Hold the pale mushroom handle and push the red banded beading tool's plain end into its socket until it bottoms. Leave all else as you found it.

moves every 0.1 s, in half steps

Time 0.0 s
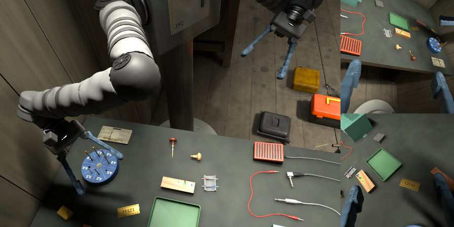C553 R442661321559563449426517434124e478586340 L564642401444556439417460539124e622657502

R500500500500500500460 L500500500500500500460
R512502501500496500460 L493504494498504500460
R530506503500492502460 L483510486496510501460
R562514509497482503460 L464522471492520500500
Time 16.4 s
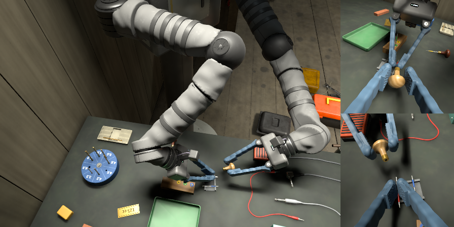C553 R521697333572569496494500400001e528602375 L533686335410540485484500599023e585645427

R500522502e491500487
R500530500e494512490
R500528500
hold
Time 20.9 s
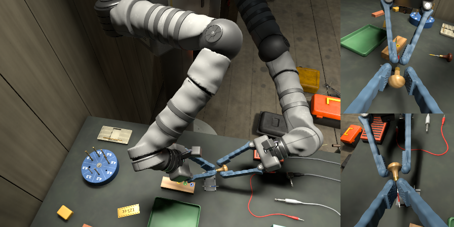C553 R522687333571570511515500401001e524591371 L528687334410541486485500599022e581644425

R520500503
R520500503
hold
hold
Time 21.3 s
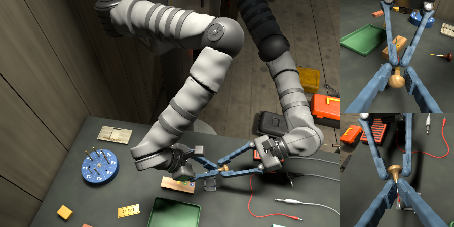C553 R523687333571570511515500401001e525591372 L528687334410541486485500599022e581644425

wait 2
R504500501
R498500500
R492500500
R488502499500500498510
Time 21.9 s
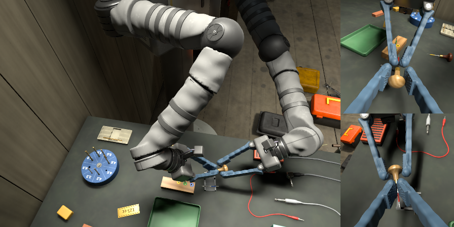C553 R523687333571570511515500401001e525591372 L527687334410541486485500599022e581644425

R490502500500500498506
L496500501
hold
hold
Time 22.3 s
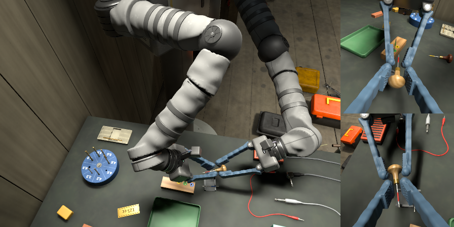C553 R522687333571569511515500401012e524591370 L526687334410540487485500599022e581645425

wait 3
R496490499
R492480498500500500518
R483458496 L500500508
R472440495 L493500519500502498500
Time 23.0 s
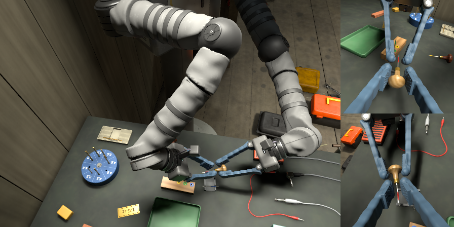C553 R521685333571569511515500401012e523589370 L526687334410540487485500599022e581645425

R458418494 L473500541501504496500
R450408494e464416489 L446500561501506496500e528560554
R452412492e464420489 L421502579499508494500e522570561
R460428494e467434492 L407508584499510494500
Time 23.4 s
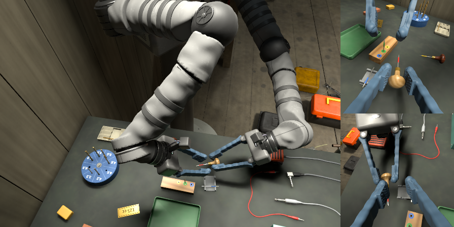C553 R514672332571569510515499401030e519578369 L520687342410543489487500599022e585653432

R474454496e479458495 L418522573
Re488478497 L437540555501508496500
L463552532
L482554514
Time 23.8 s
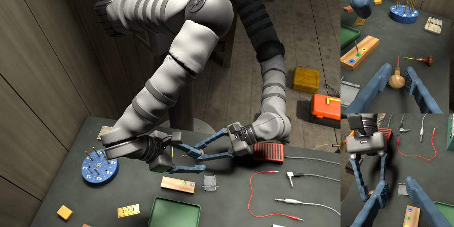C553 R511666331571569511515500401030e516573368 L509692351411545492492500600022e585660438

R500500500 L492546506
L498532501
hold
L500508500500500500524
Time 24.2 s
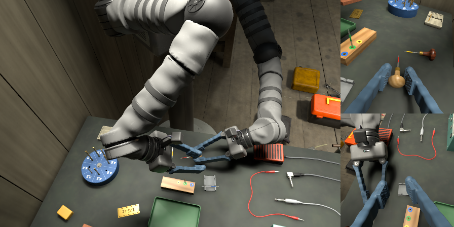C553 R511666331571569511515500401030e516573368 L508698352411545493492500600022e583662438

hold
hold
hold
hold
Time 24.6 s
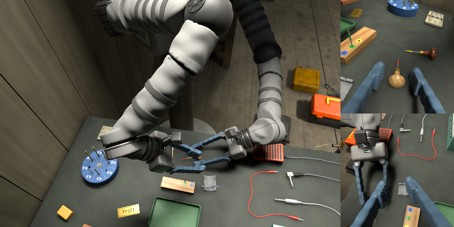C553 R511666331571569511515500401030e516573368 L508698352411545493492500600046e583662438

hold
hold
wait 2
L504488501
L510472500
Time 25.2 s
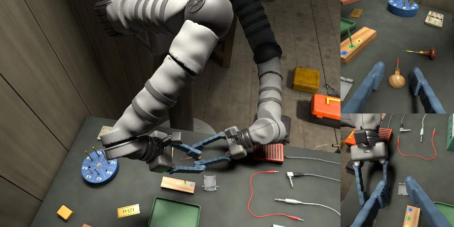C553 R511666331571569511515500401030e516573368 L508697352411545493492500600046e583662438

L518446500
L529424501
L538406503
L546398505
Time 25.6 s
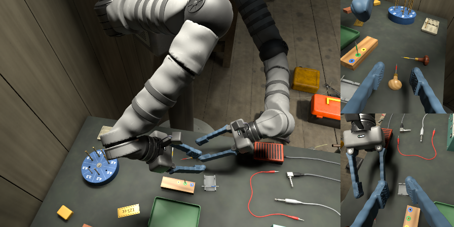C553 R511666331571569511515500401030e516573368 L513686352411546493492500600046e588659438

L542406504
L534426504
L520452501
hold
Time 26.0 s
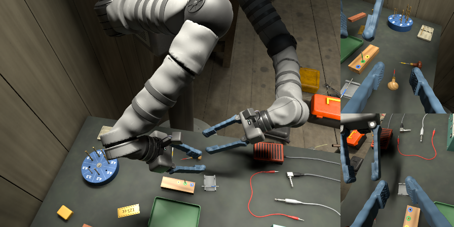C553 R511666331571569511515500401030e516573368 L518675353411546493492500600046e594654439

hold
hold
hold
hold
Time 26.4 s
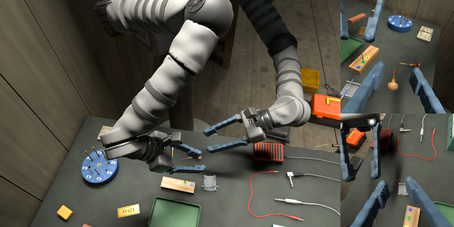C553 R511666331571569511515500401030e516573368 L518674353411545493492500600046e594653438

hold
hold
hold
hold
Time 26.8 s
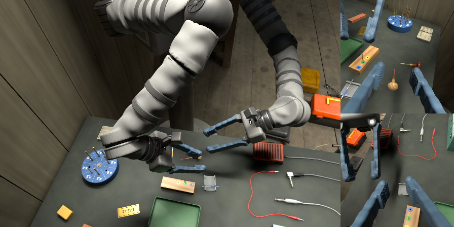C553 R511666331571569511515500401030e516573368 L518674353411545493492500600046e594653438

done
